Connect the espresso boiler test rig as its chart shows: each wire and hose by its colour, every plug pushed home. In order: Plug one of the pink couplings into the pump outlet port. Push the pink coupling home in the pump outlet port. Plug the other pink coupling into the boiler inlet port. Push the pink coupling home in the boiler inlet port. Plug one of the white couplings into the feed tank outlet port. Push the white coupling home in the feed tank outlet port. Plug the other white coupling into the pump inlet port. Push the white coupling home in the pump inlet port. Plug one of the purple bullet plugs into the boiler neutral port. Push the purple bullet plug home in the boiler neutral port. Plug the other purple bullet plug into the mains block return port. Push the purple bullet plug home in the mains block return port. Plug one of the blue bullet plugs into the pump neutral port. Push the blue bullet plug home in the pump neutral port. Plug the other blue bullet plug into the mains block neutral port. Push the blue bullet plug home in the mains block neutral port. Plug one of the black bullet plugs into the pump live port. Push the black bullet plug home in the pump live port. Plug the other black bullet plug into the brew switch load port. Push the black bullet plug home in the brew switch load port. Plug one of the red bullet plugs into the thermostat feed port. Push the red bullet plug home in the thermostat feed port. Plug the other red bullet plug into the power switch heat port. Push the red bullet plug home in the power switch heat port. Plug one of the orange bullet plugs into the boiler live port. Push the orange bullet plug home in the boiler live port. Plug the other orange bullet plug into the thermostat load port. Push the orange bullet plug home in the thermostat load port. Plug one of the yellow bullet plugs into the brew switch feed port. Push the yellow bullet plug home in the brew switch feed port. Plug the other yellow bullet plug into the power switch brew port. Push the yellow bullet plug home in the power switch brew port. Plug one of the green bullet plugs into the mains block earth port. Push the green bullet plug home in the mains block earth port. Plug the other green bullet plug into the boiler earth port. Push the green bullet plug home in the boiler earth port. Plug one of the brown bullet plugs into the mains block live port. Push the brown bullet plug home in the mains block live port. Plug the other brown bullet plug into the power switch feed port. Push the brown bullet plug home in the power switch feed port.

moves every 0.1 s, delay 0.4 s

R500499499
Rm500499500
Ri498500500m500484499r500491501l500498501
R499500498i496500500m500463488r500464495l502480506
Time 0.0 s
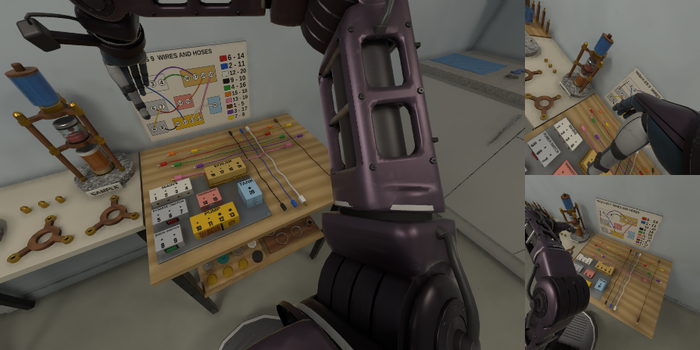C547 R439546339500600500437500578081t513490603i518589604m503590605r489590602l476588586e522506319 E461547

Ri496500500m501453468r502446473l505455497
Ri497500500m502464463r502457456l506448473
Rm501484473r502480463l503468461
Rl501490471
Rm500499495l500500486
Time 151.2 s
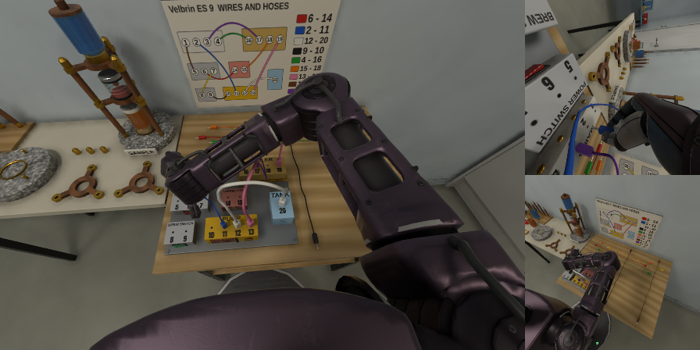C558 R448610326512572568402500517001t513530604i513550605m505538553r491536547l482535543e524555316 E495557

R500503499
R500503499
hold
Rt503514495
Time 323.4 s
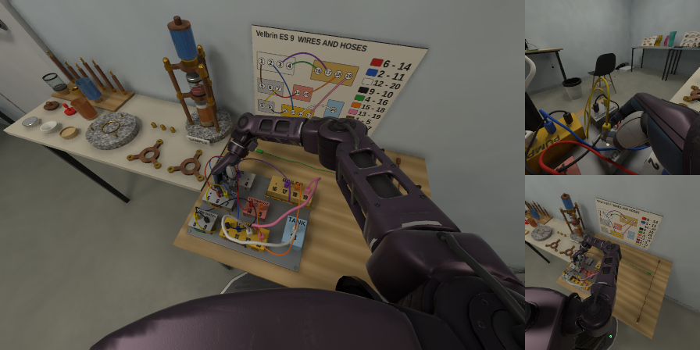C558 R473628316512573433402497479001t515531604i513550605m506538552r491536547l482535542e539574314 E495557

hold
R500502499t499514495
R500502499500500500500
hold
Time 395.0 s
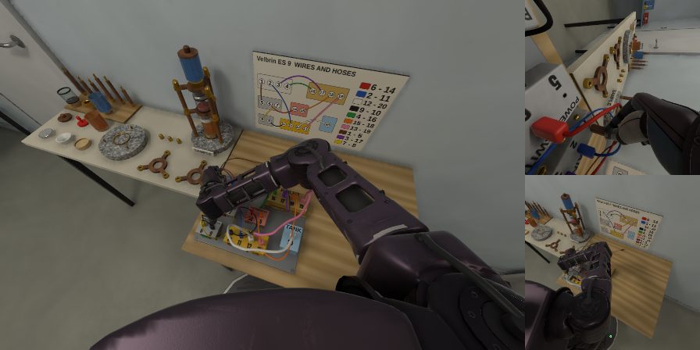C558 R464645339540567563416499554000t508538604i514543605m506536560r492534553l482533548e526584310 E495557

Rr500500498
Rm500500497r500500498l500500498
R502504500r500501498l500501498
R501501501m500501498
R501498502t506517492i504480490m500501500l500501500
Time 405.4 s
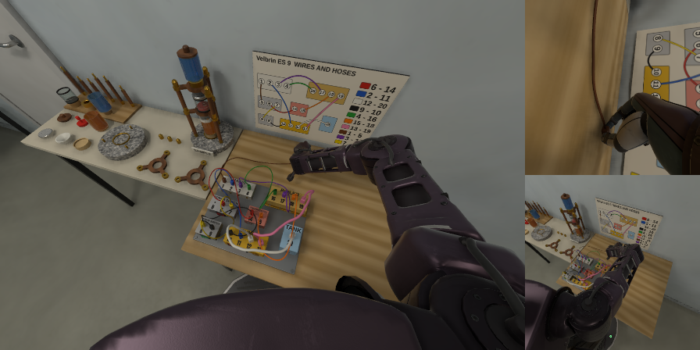C558 R546660375563572528460500591001t512529604i515548606m506536555r492533549l482534545e563580309 E495557

R471457481493502517500e518470500
R467456479492503518500e516471499
R467456478492503518500e514474498
R466457477493503518500i501485494r500501499e511478498
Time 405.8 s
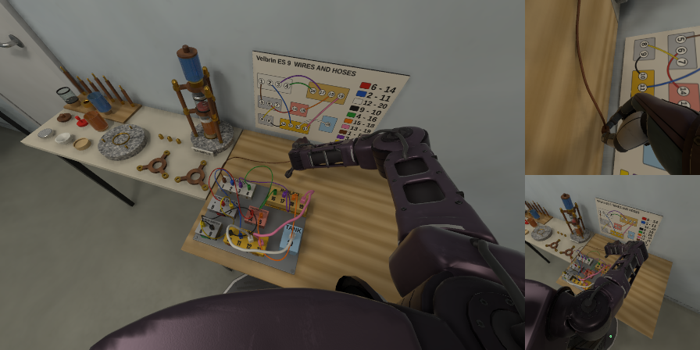C558 R542651372560576526460499592001t512529604i515548606m506537553r492534548l482535543e568574309 E495557

R465458477493502518500e509480498
R464461476493502518500e506481499
R462463475493502518500
R460467474493503518500
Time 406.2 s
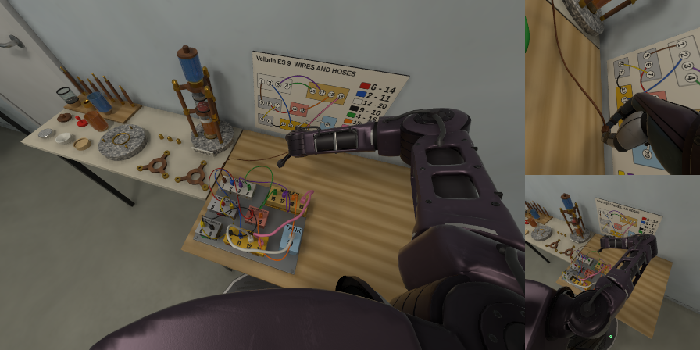C558 R530636365541589517463499593001t513529604i515548606m506537553r491535548l482535543e574563309 E495557

R459470473493503519500
R457475472493502519500
R455479471493502519500
R453486470494502519500e488504506
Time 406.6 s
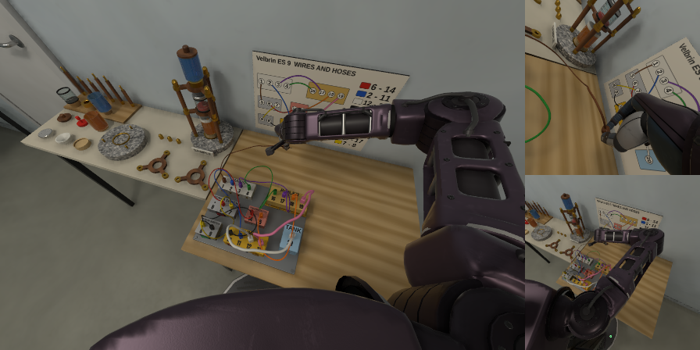C558 R516621356519598508466499594001t513529604i513548605m506537553r491536547l482535543e576556308 E495557

R453491469494502518500e484508507
R453497468494502518500
R454502469494503518500
R459511473495502518500
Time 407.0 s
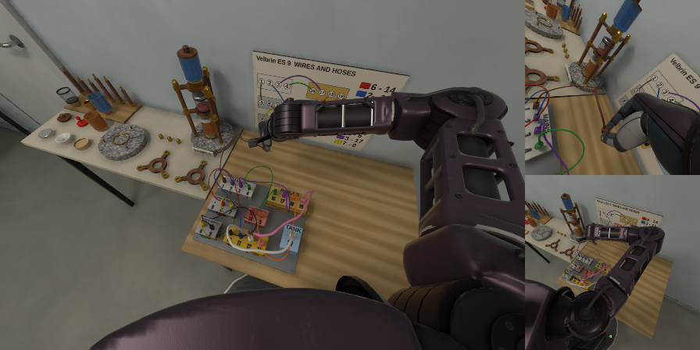C558 R499611345495600499469499595001t513529604i513548605m506537553r491536547l482535543e575555309 E495557

R464519477496502517500
R469524479496502516500
R469525479496502515500e487539493
R469525478497502515500e487540490
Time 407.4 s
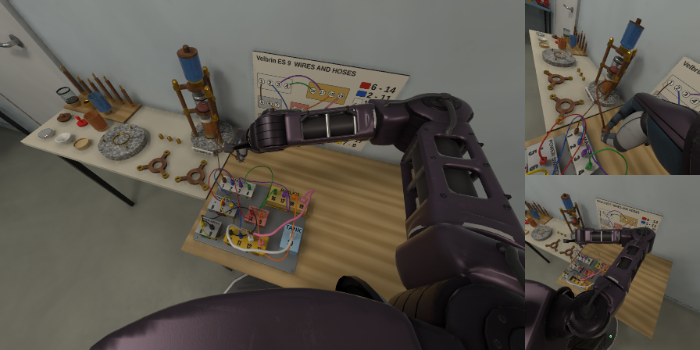C558 R481609333471595492473500596001t513529604i513548605m506537553r491536547l482535543e568560312 E495557

R470525478497502515500e487542486
R475529479497502516500e491544481
R481532482497502515500
R489538488498502511500
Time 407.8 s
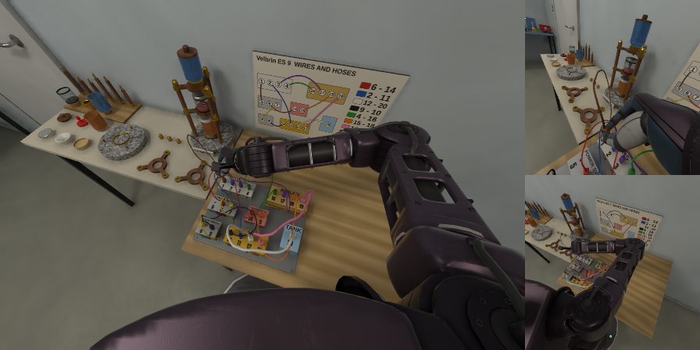C558 R469615326453588488475500597001t513529604i513548605m506537553r491536547l482535543e563575310 E495557

R495540494499501507500
R502537501
R506530506500500502500
R509518510e506502496
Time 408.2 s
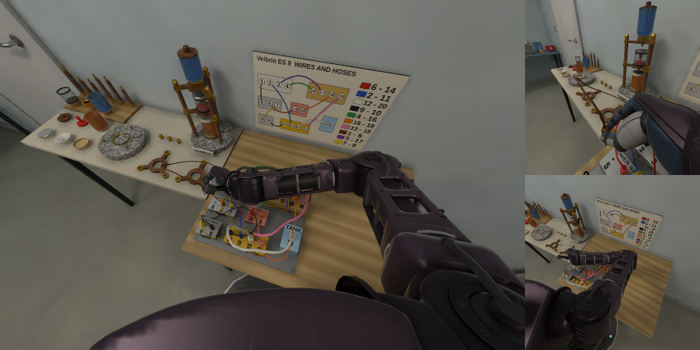C558 R458625318437576485477500597001t514529604i513548605m506537553r491536547l482535543e559591304 E495557

R509508511
R506502508
hold
hold
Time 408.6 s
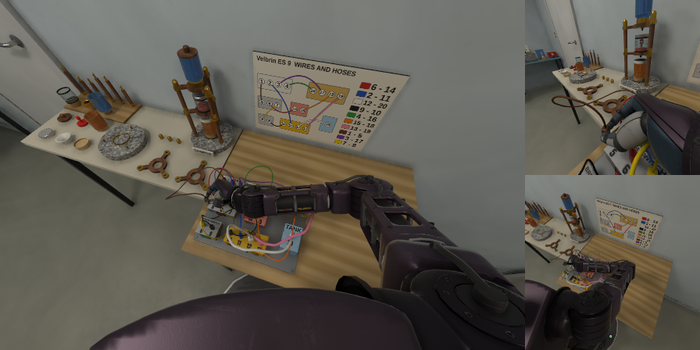C558 R457641317430570485478499598001t513529604i513548605m506537553r491536547l482535543e560601297 E495557

hold
hold
hold
hold
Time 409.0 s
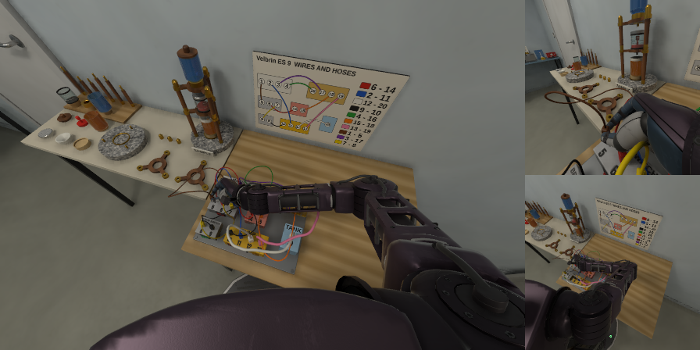C558 R460643320430569485478499598001t514529604i513548605m506537553r491536547l482535543e561600297 E495557

hold
hold
R500501500
hold
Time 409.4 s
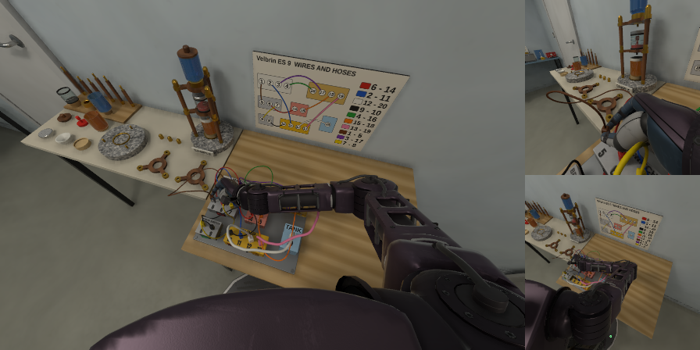C558 R460643320430569485478499598001t514529604i513548605m506537553r491536547l482535543e561600297 E495557

hold
R500501500
R500503500
R500505500
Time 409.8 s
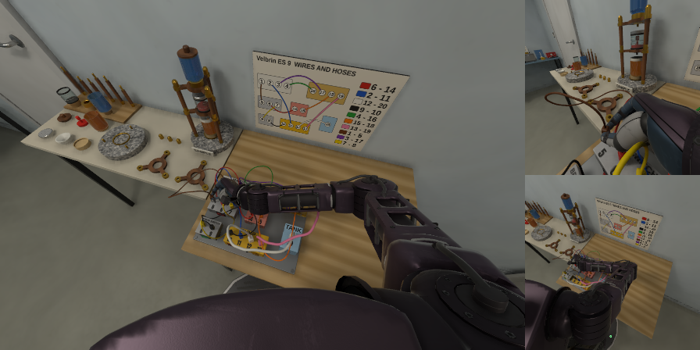C558 R460643320430569485478499598001t514529604i513548605m506537553r491536547l482535543e561600297 E495557

R499505499
R499504499
R499504499
R499504500
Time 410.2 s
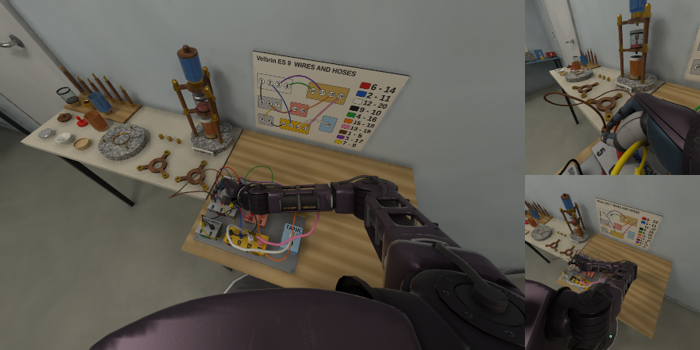C558 R460644320430569485479499598001t514529604i513548605m506537553r491536547l482535543e562600297 E495557

R499504499
R500504499
hold
hold
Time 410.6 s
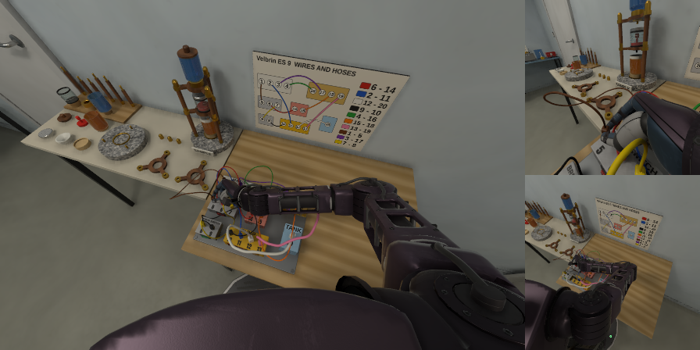C558 R460645320430569485478499598001t514529604i513548605m506537553r491536547l482535543e561601296 E495557

hold
hold
R499502499
R499503498t500517494i503482493
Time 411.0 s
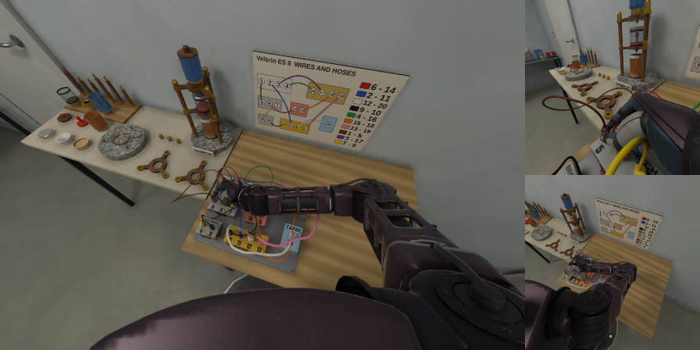C558 R460646320429569485478499598001t514529604i513548605m506537553r491536547l482535543e561601296 E495557

R499504498t500518493i503482492
R499505498
R499505499
R499505500
hold
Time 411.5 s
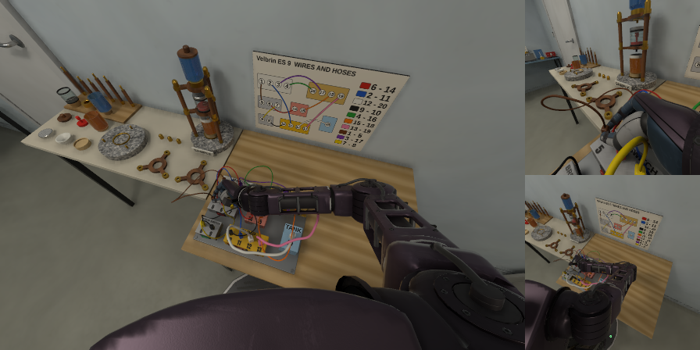C558 R460646320429569485479499598001t514529604i515548606m506537553r491536547l482535543e561601296 E495557

hold
hold
hold
hold
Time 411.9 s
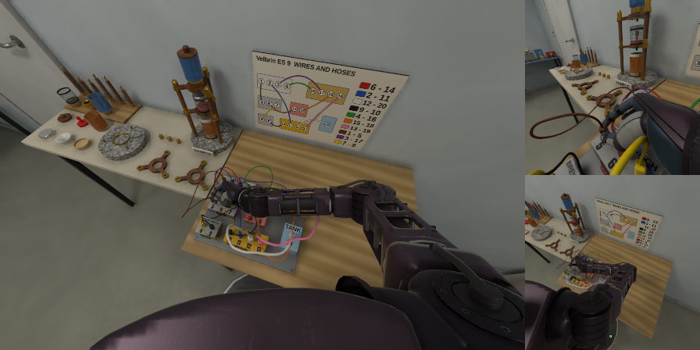C558 R460647320429569485478499598000t514530604i522547606m506537553r491536547l482535543e561602295 E495557

hold
hold
hold
hold
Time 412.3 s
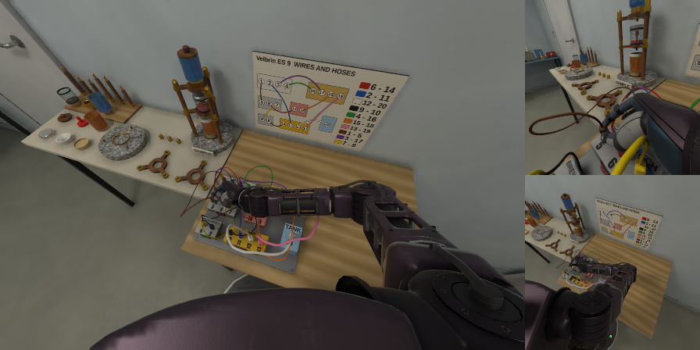C558 R460647320429569485478499598000t514530604i522547605m506537553r491536547l482535543e561602295 E495557

R499504503t501520492i495483492
R500505504i495482491
R500506504
R500506502i504480491
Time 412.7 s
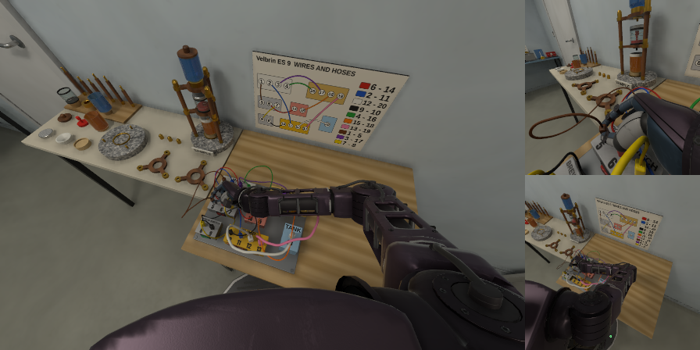C558 R460647320429569485478499598000t514530604i522547605m506537553r491536547l482535543e561602295 E495557

hold
R500505500
hold
hold
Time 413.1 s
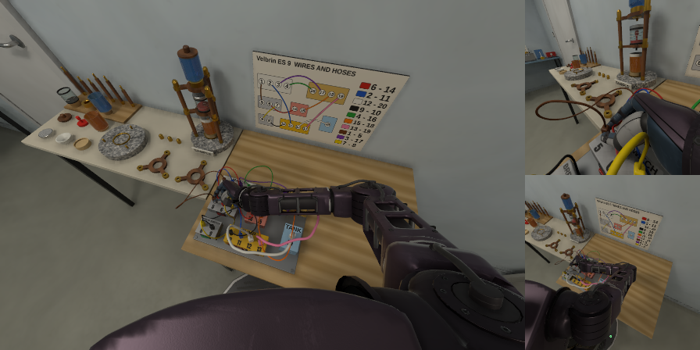C558 R460648321429569485478499598001t514529604i513548605m506537553r491536547l482535543e561602295 E495557

hold
R500503500
R499502500t500514495i503487495m500500502r500500501l500500501
R499501500t499503499i501498499m500499506r500499503l501499504
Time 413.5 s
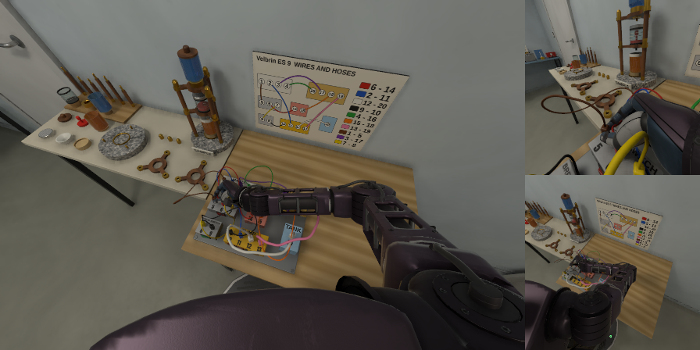C558 R460648321429569485478499598001t514529604i513548605m506537553r491536547l482535543e561602295 E495557

R499499500t498496500i499506500m500498506r500498507l501497505
R499498499t498496500i498506500m499500507r500499505l501498505
R498496499t498496500i498506500
R497493498i499503500r500500502l500500502
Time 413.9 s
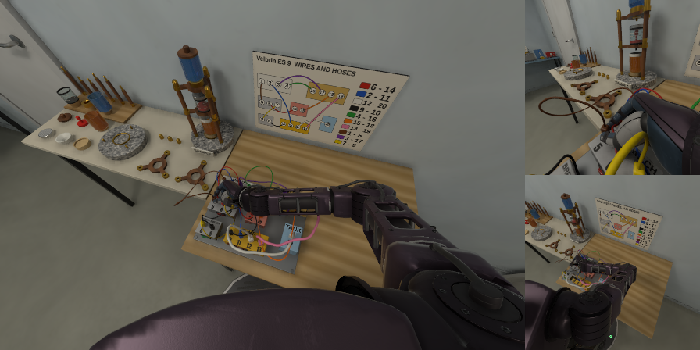C558 R460648321429569485478499598001t514529604i514548605m506537554r492536547l482535543e561602295 E495557

R497489497t499505500i500496500m500500501r500500502
R497488497t500506500l500500501
R498490498r500500501
R499494499t501505500i501495500e500494505
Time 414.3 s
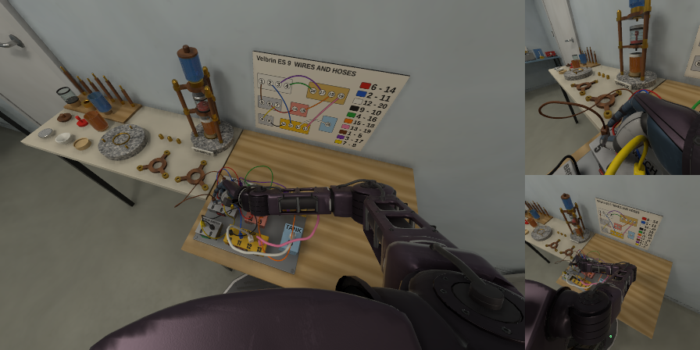C558 R460647320430569485479499598009t513524605i513554605m505537562r492534553l482533549e561602295 E495557

Rt500505500i500495500e500495504
R499500500t500505500i501495500
R499501500t500505500i501494500
R499503500t500506500i501494499
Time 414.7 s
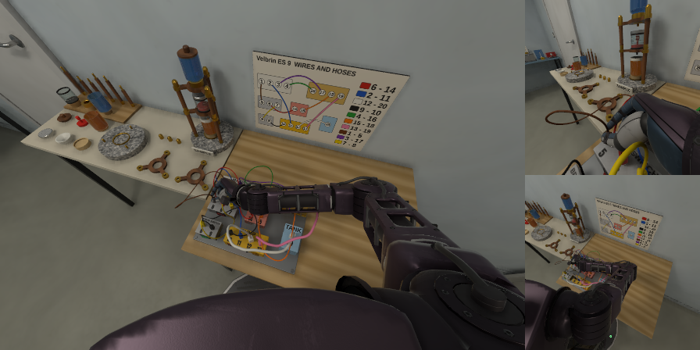C558 R460643320430569485479499598001t512530605i513550605m505537562r492534555l482533550e561601296 E495557

R499505499t500507499
R499506499i501493498
R499508498t500511496i501489496
R500509499t501519493i503481493m500500497r500500498l500500498
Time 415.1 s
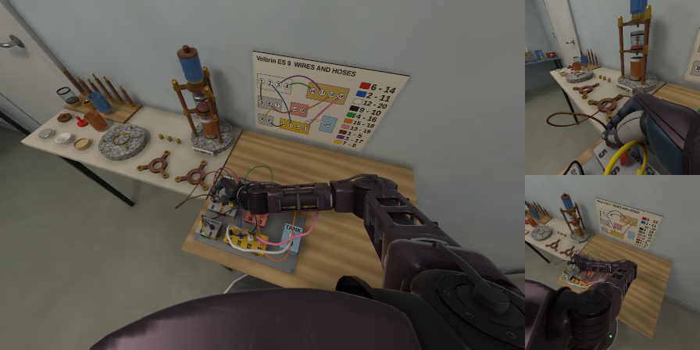C558 R460643320429569485478499598000t513533605i514546606m505537562r492534555l482533550e561599297 E495557

R500510499t502525489i504475488l501500498
R500510499r500500497
R500511499i504477489m500500497l501500498
R500512499r500500498
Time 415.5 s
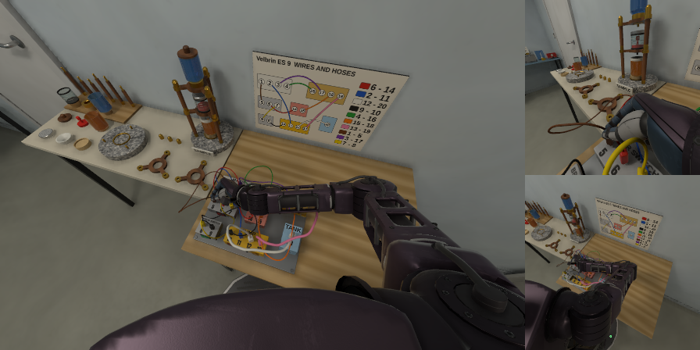C558 R459644320429569485478499598000t513535606i513546606m505537562r492534555l482533550e561600297 E495557

R500513499m500500497r500500498l500500498
Rm500500497r500500498l500500498
Rr500500498
R499509499m500500498r500500498l500501498
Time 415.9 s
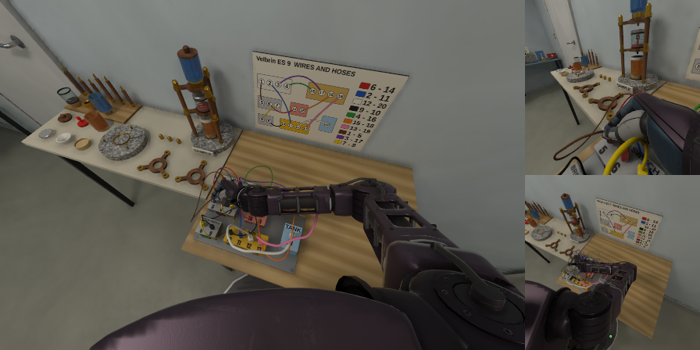C558 R460645320429569485478499598000t513535606i515543606m505537558r492534552l483533547e561601296 E495557

Rm500501498r500501498
hold
R499507500r500501499l500501499
R499503502r500501499
R499501503t502522491i503481491
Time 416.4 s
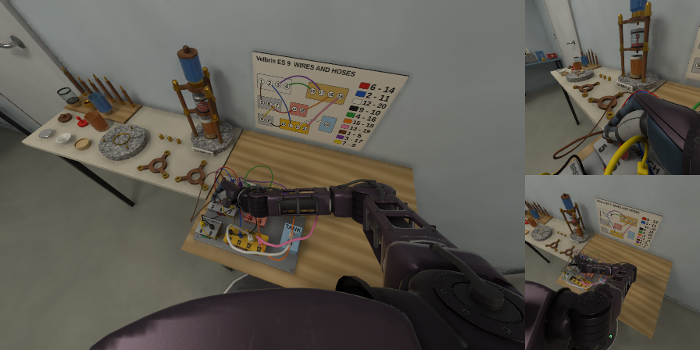C558 R459646320429569485478498598000t513535606i515543605m505537554r492534549l482533544e561602296 E495557

R499500503t501510495i501492496m500499504r500500502l501499503
R499499502t500496498i499506499m500500506r500499505l501499506
R499499501t500491499i499510500m500499508l500499505
R499498500t500490499i498512500m500500505
R499496500t501491500i498511501m500500502r500500502l500500502
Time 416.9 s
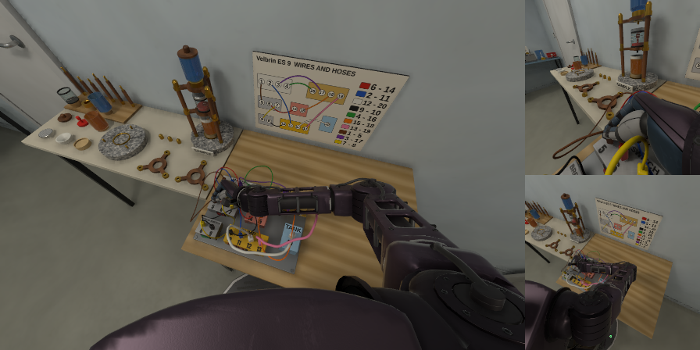C558 R460645320429569485478499598000t513534606i514543605m505538553r492535548l482534543e561601296 E495557

R502494500t500497500i499504500m500500501
R507490501i499500500m500500501r500500502
R512487502500500497500t500489500i500511500
R516485504501500493500t500489500i500511500
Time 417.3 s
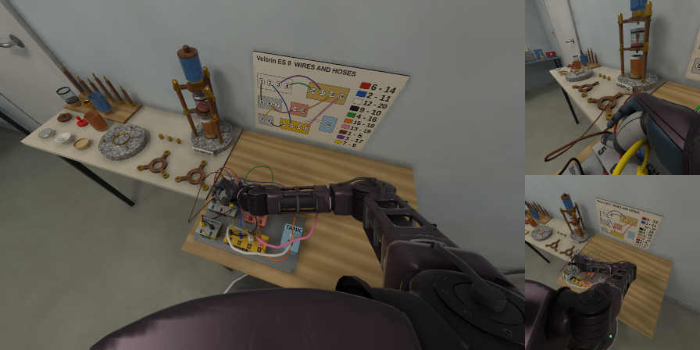C558 R460645320430569485479499598007t513526604i513553605m505537561r492534553l482533549e561601296 E495557

R514483503503500488500r500500501e505474517
R511481502504500484500
R507479501504500482500
R504479500503500481500
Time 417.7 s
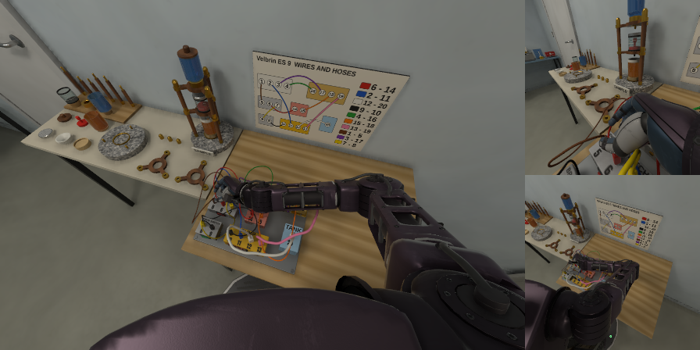C558 R462641320430570485479499598012t512522604i512557605m505537562r492534555l482533550e564598297 E495557

R503478500503500481500
R502478499504500481500
R501477499504499481500e477467520
R500477499504499481500e473460521
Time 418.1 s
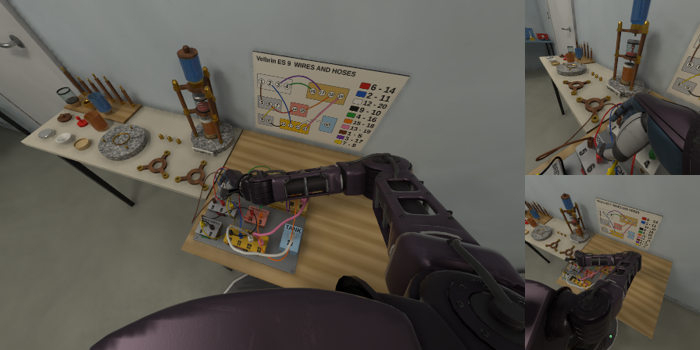C558 R468634322446584489479499598026t512513604i512566605m505537562r492534555l482533550e564589304 E495557

R504475500504500486500e481453518
R513471501504500492500e497450512
R525466502504499498500e520452504
R537464503504499501500e539462495
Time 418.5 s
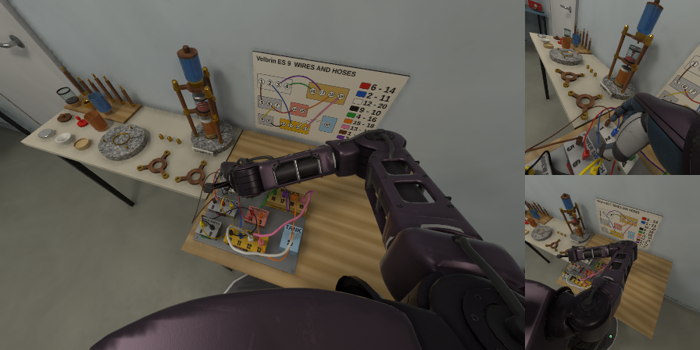C558 R470626322468595494478499598026t512513604i512566605m505537562r492534555l482533550e557578311 E495557

R545464504504499503500e553470486
R549466505504498503500
R551467505505498502500
R552468505505498502500
